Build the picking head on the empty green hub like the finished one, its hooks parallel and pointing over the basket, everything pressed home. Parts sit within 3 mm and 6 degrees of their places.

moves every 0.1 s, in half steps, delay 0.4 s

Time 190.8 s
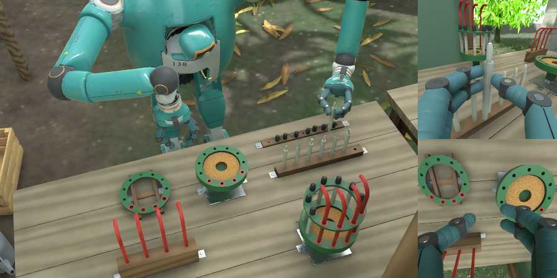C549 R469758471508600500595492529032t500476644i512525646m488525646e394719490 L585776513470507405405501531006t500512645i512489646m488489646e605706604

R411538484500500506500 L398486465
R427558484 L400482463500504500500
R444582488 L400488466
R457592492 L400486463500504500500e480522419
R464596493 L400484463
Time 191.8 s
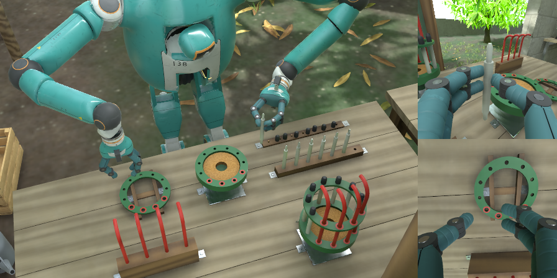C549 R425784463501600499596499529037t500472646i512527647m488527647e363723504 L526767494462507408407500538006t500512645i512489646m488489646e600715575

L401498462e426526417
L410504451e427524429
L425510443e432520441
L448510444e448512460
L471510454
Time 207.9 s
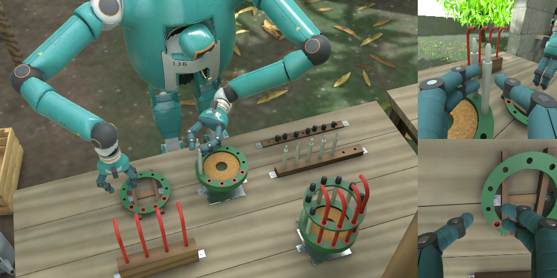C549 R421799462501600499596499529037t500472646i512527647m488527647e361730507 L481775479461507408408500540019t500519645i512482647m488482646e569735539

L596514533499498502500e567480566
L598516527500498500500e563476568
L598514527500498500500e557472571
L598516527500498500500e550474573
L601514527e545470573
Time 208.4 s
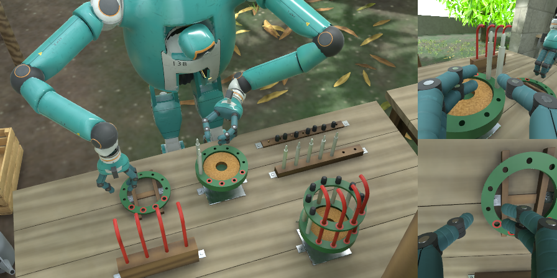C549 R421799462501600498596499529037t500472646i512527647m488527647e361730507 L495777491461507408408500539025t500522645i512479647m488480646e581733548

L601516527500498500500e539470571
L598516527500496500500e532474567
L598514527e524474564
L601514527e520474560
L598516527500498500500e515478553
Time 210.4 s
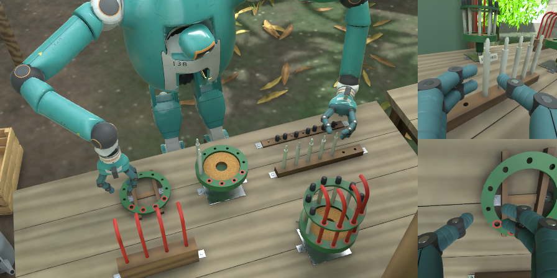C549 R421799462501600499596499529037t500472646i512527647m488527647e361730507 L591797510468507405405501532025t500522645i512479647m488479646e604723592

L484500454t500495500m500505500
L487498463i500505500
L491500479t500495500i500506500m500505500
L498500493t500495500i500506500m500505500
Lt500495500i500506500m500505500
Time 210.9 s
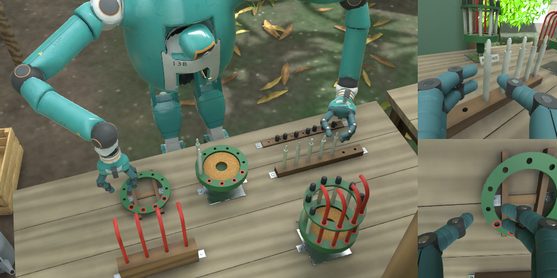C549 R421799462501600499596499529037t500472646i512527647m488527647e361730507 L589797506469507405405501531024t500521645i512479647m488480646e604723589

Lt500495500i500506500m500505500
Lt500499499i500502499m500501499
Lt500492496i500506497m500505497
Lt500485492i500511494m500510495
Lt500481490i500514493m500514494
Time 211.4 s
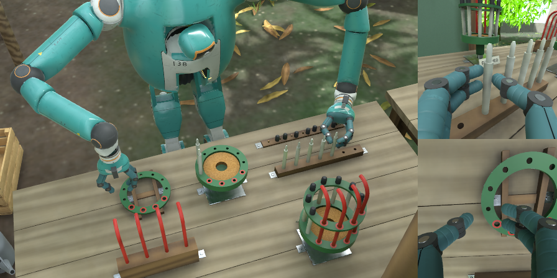C549 R421799462501600499596499529037t500472646i512527647m488527647e361730507 L588796501469507405405501531010t500514646i512488647m488487647e603724586

Lt500482491i500514494
hold
L500496500t500483492
L500476500
L499452502
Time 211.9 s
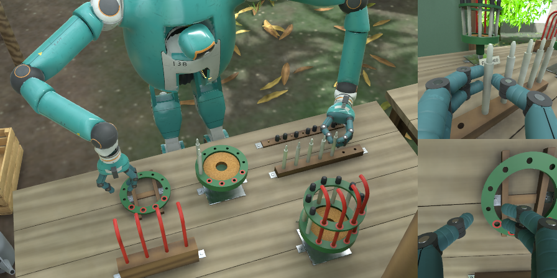C549 R421799462501600499596499529037t500472646i512527647m488527647e361730507 L588796501469507405405501531006t500512644i512489646m488489646e603724586

L488432508
L474426517
L447438533e503448545
L424458545
L408470539
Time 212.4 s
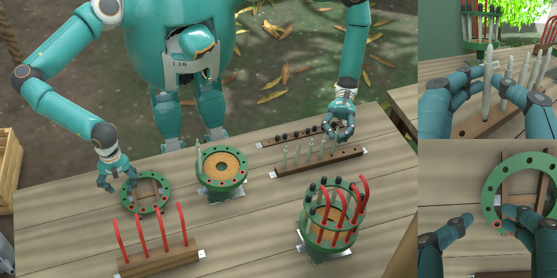C549 R421799462501600499596499529037t500472646i512527647m488527647e361730507 L587789501469507405405501531006t500512644i512489646m488489646e604720589

L401474523500504500500
L397476503
L396478486498506499500e499508465
L395482480500506500500
L397482482499506502500
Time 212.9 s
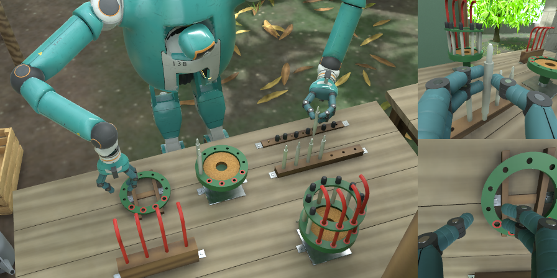C549 R421799462501600499596499529037t500472646i512527647m488527647e361730507 L569776510469507405405501531006t500512644i512489646m488489646e605709600

L395480483499506502500
L397480485500506500500e487526430
L395482483500506500500e480526419
L395484480500506500500e473532413
L395484480e461538408
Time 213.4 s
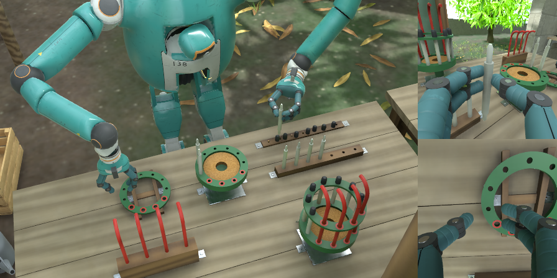C549 R421799462501600499596499529037t500472646i512527647m488527647e361730507 L541771507465506407406500535006t500512644i512489646m488489646e604712592

L394490482e451544401
L394492482e439546402
L396500479e431550406
L408506465e429540417
L422510453e433530431
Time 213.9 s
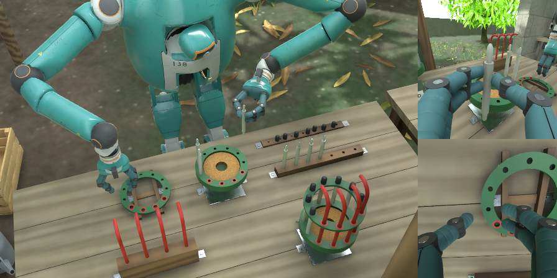C549 R421799462501600499596499529037t500472646i512527647m488527647e361730507 L512766502461506408408500539006t500512644i512489646m488489646e598720570

L448508450e450514454
L471510457
L487506473
hold
L501500498
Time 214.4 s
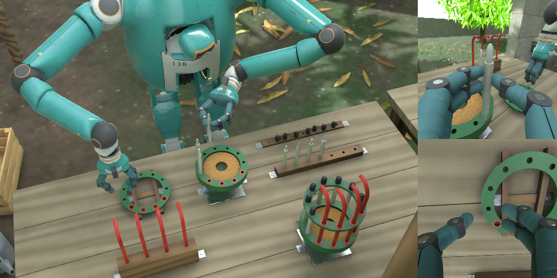C549 R421799462501600499596499529037t500472646i512527647m488527647e361730507 L487767493461506408408500539006t500512644i512489646m488489646e580732546

hold
L501502498
L500506494503500500500
L499512492
L498516493502500501500
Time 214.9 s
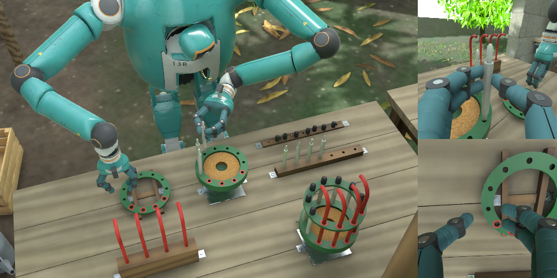C549 R421799462501600499596499529037t500472646i512527647m488527647e361730507 L485768489461507408408500539006t500512644i512489646m488489646e576733543

L498520499
L500514500
hold
hold
hold
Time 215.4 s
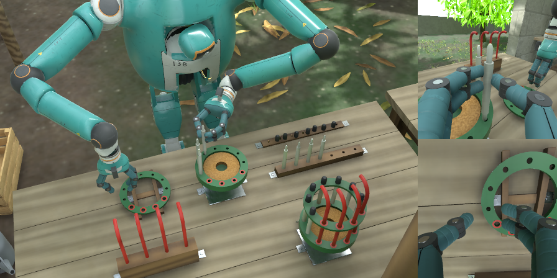C549 R421799462501600499596499529037t500472646i512527647m488527647e361730507 L485771487461508408408499539006t500512644i512489646m488489646e575733543

L500514500t500474485i500521489m500520490
L500526500t500467478i500527485m500526486
L500528500501500498500t500466477i500528484
L502524501504500498500m500527485e494504498
L502528501t500467478
L503534500507500498500
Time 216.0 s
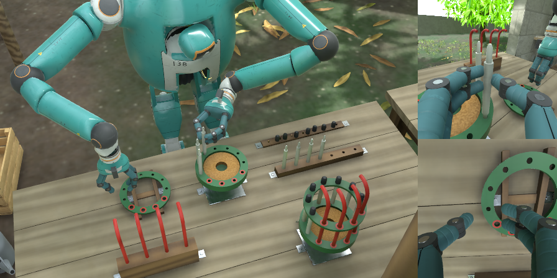C549 R421799462501600499596499529037t500472646i512527647m488527647e361730507 L485773487461508408408499539006t500512644i512489646m488489646e575736543

L504534501
L504530501
L504520501505500497500
L504508501504500498500
L504500501503500500500
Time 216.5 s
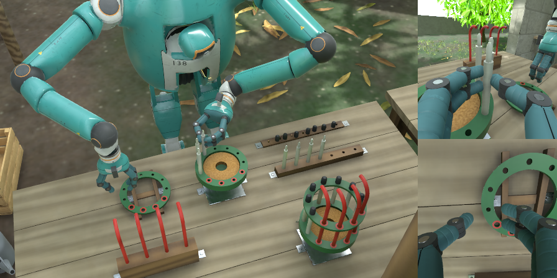C549 R421799462501600499596499529037t500472646i512527647m488527647e361730507 L484776487460507408408499540005t500511644i512490646m488489645e574737543

L504492501500500500500
L503490500
hold
hold
hold
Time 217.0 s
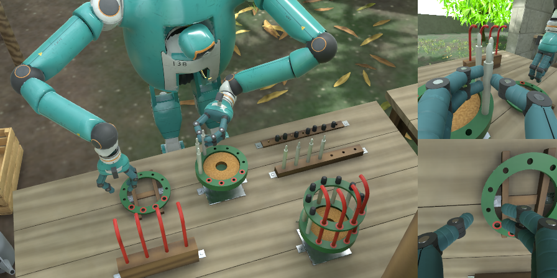C549 R421800462501600499596499529037t500472646i512527647m488527647e361731507 L485776487460508409408499540005t500511644i512490646m488489645e574737543

L499500502
L499504502t500474485i500522489m500521490
Lt500491496i500508497m500508497
Lt500501500i500499500m500499500
Lt500502500i500498500m500498500
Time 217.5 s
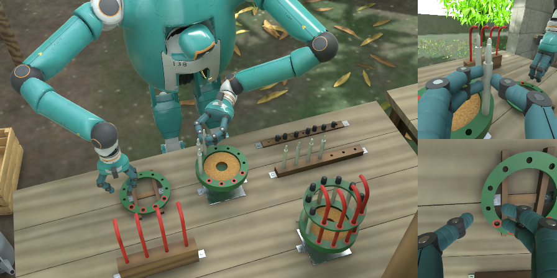C549 R421799462501600498596499529037t500472646i512527647m488527647e361730507 L485775487460508409408499540005t500511644i512489646m488489645e575736543

Lt500503500i500497500m500497500
hold
hold
Li500497500m500499500
L502502504t500504500i500495500m500495500
L510500522t500506501i500494500m500494500
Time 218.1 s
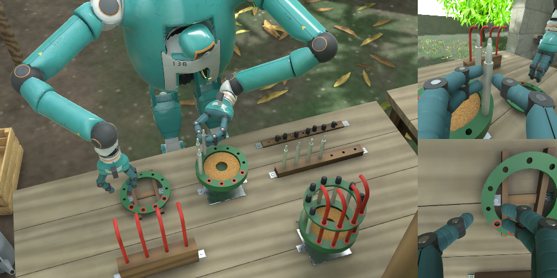C549 R421799462501600499596499529037t500472646i512527647m488527647e361730507 L485775487460508409408499540011t500515644i512487646m488486646e575737543

L524502542e523500520
L553506552500498500500m500497501e542494540
L580512548e559486560
L599516538500498500500t500501500e567476572
L604520527500498500500e565470575
L605520522500496500500e555468577
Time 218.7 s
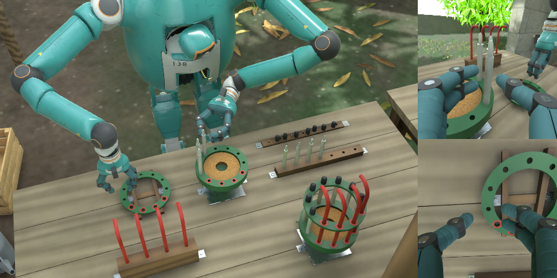C549 R421799462501600499596499529037t500472646i512527647m488527647e361730507 L489776493460508409408499540023t500521645i512480646m488480646e577737546

L606518521e548466579
L608518519498498499500e541464575
L605522520498498499500e533468569
L606518518500496500500e526468565
L608518519500496500500e520470560
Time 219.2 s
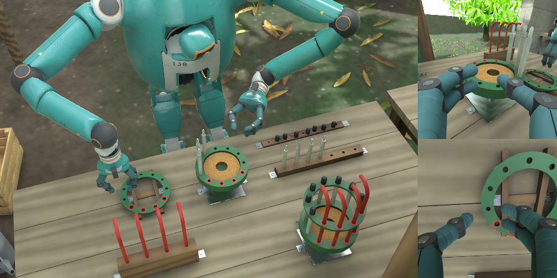C549 R421799462501600498596499529037t500472646i512527647m488527647e361730507 L516780502463508407407500537025t500522645i512480646m488479647e594730564

L606520521e515476553
L606520521500496500500e510480543
L605520520500496500500
L605518517
L604526511498496499500
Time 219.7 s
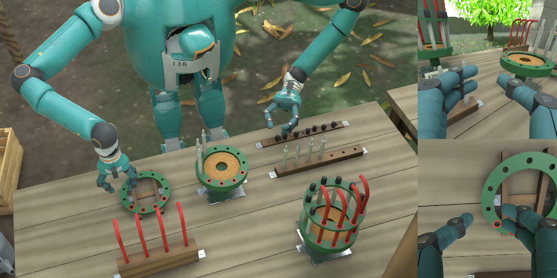C549 R421799462501600499596499529037t500472646i512527647m488527647e361730507 L545785507465507406406501535025t500522645i512480646m488479647e603721583

L596532499
L568534482
L536532473
L513520479
hold
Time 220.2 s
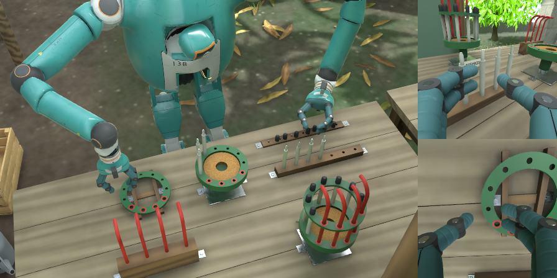C549 R421799462501600499596499529037t500472646i512527647m488527647e361730507 L573791511468507405405501532025t500522645i512480646m488479647e605718592

hold
hold
L496500480502498501500
L489500461t500496500i500504500m500505500
L486500456m500506500
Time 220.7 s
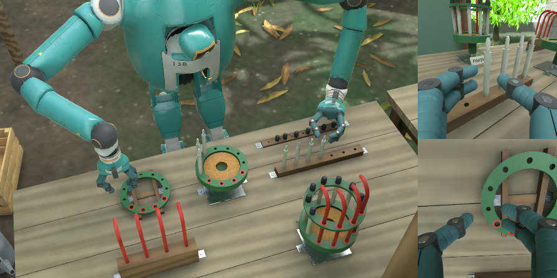C549 R421799462501600499596499529037t500472646i512527647m488527647e361730507 L581797507468507405405501532025t500522645i512480646m488479647e604723589

L487500463t500496500i500504500
L493500478t500496500i500505500m500506499
Lt500496500m500506499
Lt500496500i500505500m500505500
Lt500496500i500505500m500505500
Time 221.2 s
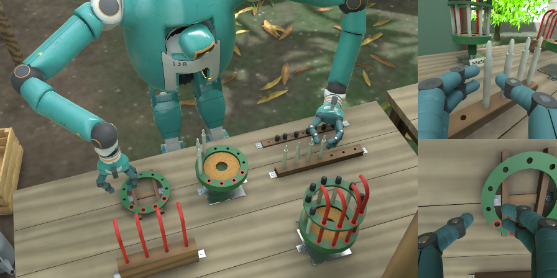C549 R421799462501600499596499529037t500472646i512527647m488527647e361730507 L578797500469507405405501531019t500519645i512482646m488483647e603724585

Lt500501500i500505500m500499500
Lt500501500i500505500
Lt500495498i500502499m500504498
Lt500486495i500506497m500510497
Lt500480491i500511494m500515494
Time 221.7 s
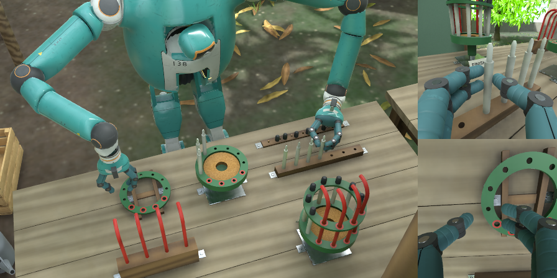C549 R421799462501600499596499529037t500472646i512527647m488527647e361730507 L578797498469507405405501531009t500515646i512488647m488488647e603725584

Lt500481491i500513494m500515494
L500496500
L500476500i500514494
L499452502
L492432509m500515494
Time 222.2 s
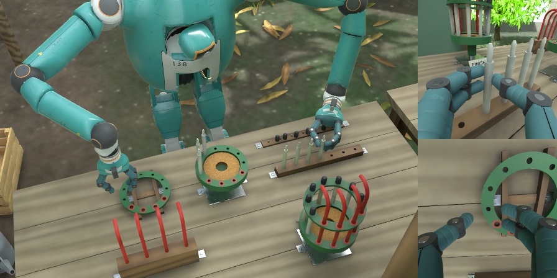C549 R421799462501600499596499529037t500472646i512527647m488527647e361730507 L578797498469507405405501531006t500513645i512490646m488490646e603725584

L479422519
L454432534
L431448543
L417456523499504502500
L409458495500510500500
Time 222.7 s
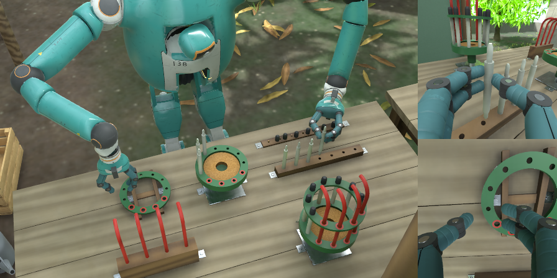C549 R421799462501600499596499529037t500472646i512527647m488527647e361730507 L577785499469507405405501531006t500513645i512490646m488490646e604718589

L406460474500512500500e497492470
L405464465500510500500e495498454
L405472460500508500500e493508441
L402482460e488518429
L402488460500502500500e480522416
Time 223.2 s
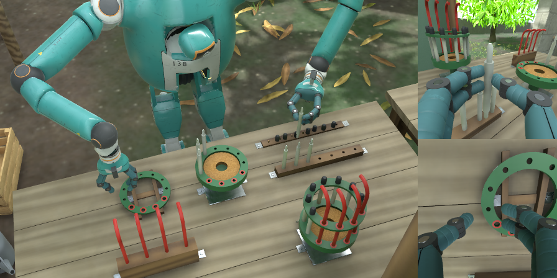C549 R421799462501600499596499529037t500472646i512527647m488527647e361730507 L556772504465508406406501535006t500513645i512490646m488490646e605710597

L405498460e472528410
L414508449e467532407
L431508440e461528413
L452512442e466520433
L474508454i500513494m500516493
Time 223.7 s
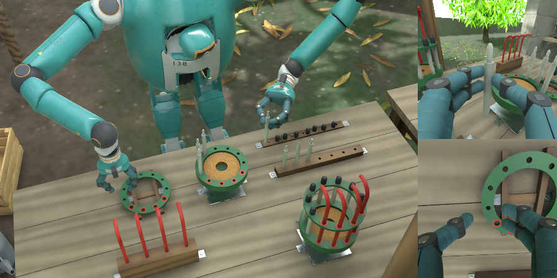C549 R421799462501600499596499529037t500472646i512527647m488527647e361730507 L530766494461508408408500539006t500513645i512490646m488490646e602712580

L488504474
L497504492
hold
hold
L498504496503500497500
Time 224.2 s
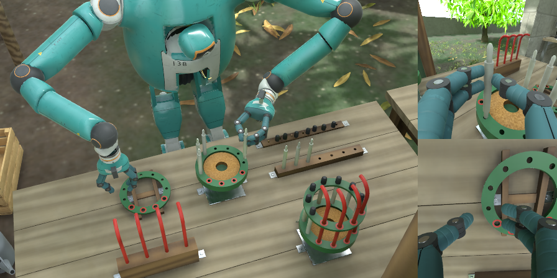C549 R421799462501600498596499529037t500472646i512527647m488527647e361730507 L516768480461508408408500539006t500513645i512490646m488490646e593719560

L498508490505500497500
L498514493
L500520497
L502516501
hold
L500500500
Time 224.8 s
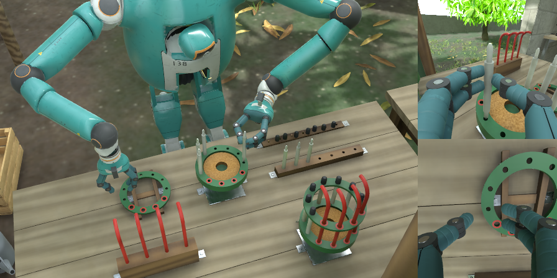C549 R421799462501600499596499529037t500472646i512527647m488527647e361730507 L515769479461510408408501539006t500513645i512490646m488490646e592719558

hold
L500502500t500479489i500516492m500519490
L500512500t500468480i500525486m500527484
L500524500t500466477i500527484m500530482
L500528500501500498500t500465477i500527485
L500524500504500498500
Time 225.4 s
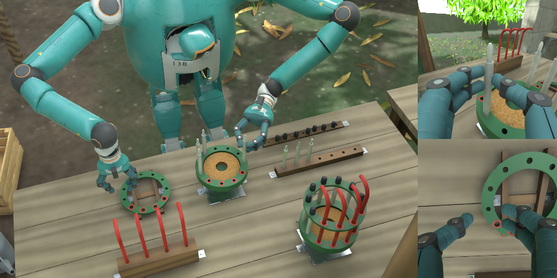C549 R421799462501600499596499529037t500472646i512527647m488527647e361730507 L515772478461510408408501539006t500513645i512490646m488490646e591721558

L500528503t500466478
L500534503507500498500
Lt500466477m500529484
hold
L502520504506500500500e498500496
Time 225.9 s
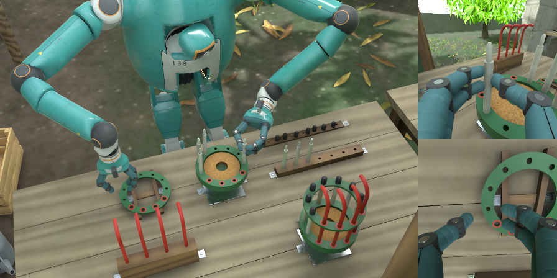C549 R421799462501600498596499529037t500472646i512527647m488527647e361730507 L515776478461510408408501539005t500512644i512490646m488490646e590723557

L502508504503500500500e500494497
L500498503
L500490503
L500490500500500500500
L500492500
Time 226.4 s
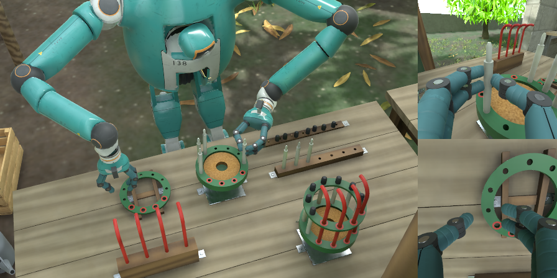C549 R421800462501600499596499529037t500472646i512527647m488527647e361730507 L515776478461510408408501539005t500512644i512490646m488490646e590724557

hold
hold
hold
hold
L502502501
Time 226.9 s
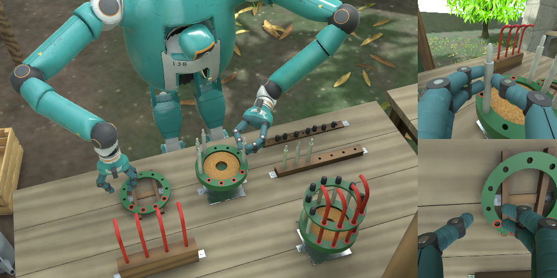C549 R421799462501600499596499529037t500472646i512527647m488527647e361730507 L515775478461511408408501539005t500512644i512490646m488490646e590722557

L502506501t500473484i500521489m500523488
Lt500490496i500508497m500508497
Lt500501500i500499500m500499500
Lt500502500i500498500m500498500
Lt500502500i500497500m500497500
Lt500502500i500497500m500497500
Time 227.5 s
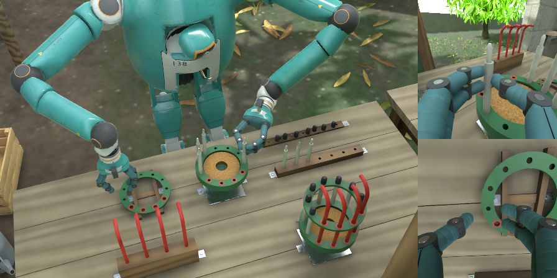C549 R421799462501600499596499529037t500472646i512527647m488527647e361730507 L515775478461511408408501539005t500512644i512490646m488490646e590722557

L500502500t500502499
Lm500498500
Lt500501500i500497500m500497500
Li500497500m500497500
L502502504t500504501i500494500m500494500
L510502522t500504501
L523502544
L547508559
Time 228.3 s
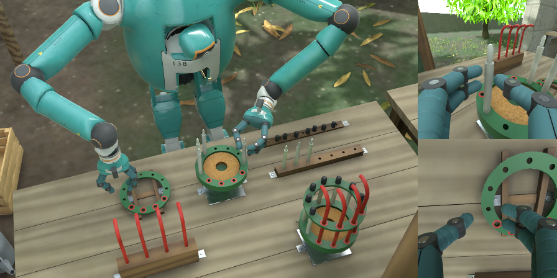C549 R421799462501600499596499529037t500472646i512527647m488527647e361730507 L515775478461511408408501539016t500518644i512485646m488485647e590723557

L571518564499498502500t500501500e537494570
L588524558499496502500e535492573
L591528547497496500500e529494570
L597532544497496500500e523494565
L595530543497496503500e518492558
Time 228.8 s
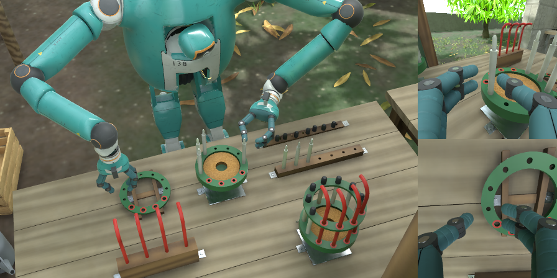C549 R421799462501600499596499529037t500472646i512527647m488527647e361730507 L523777488462511408408501539024t500521645i512480646m488480647e595722564

L595532543499496502500e514494552
L595532540497496500500e510496543
L593538533499494502500e506504529
L588544521499494502500e502514513
L565542498
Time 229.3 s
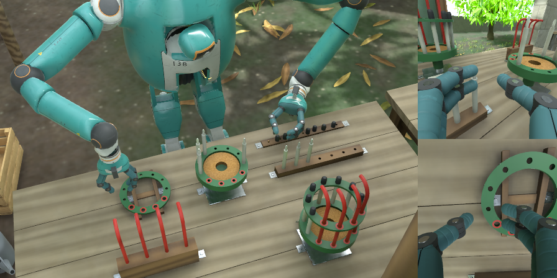C549 R421799462501600499596499529037t500472646i512527647m488527647e361730507 L548784501465509407406501535025t500522645i512480646m488479647e603720583

L535534481
L514520481
L504508493
hold
hold
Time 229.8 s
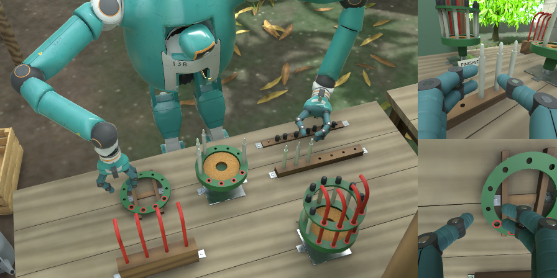C549 R421799462501600498596499529037t500472646i512527647m488527647e361730507 L569795505468507405405501532025t500522645i512480646m488479647e604722589

L493500481
L487502463t500496500i500504500m500504500
L486500456t500495500m500505500
L487500463i500504500m500505500
L493500478t500495500i500504500m500505500
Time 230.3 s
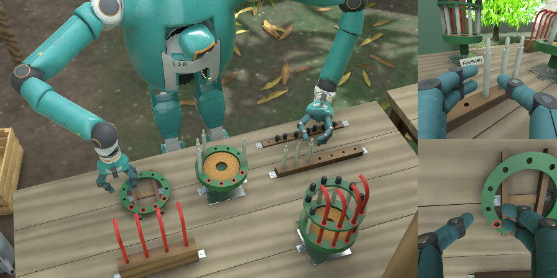C549 R421799462501600499596499529037t500472646i512527647m488527647e361730507 L570796504469507405405501531025t500522645i512480646m488479647e603724587

Lt500495500i500504500m500505500
Lt500495500i500504500m500505500
Lt500495500i500504500m500505500
Lt500501500i500505500m500501500
Lt500498499i500501500m500502499
